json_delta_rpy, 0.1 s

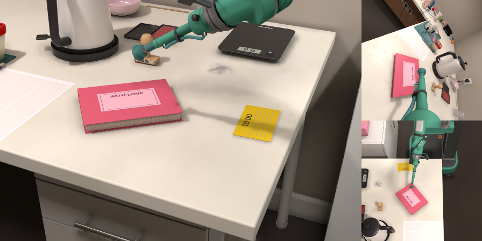R 197 723 881, 16 81 -56, 49 43 76, 40. Camera -624 291 1300, 78 32 -53, 39 -92 1

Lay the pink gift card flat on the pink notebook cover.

{"done": true}
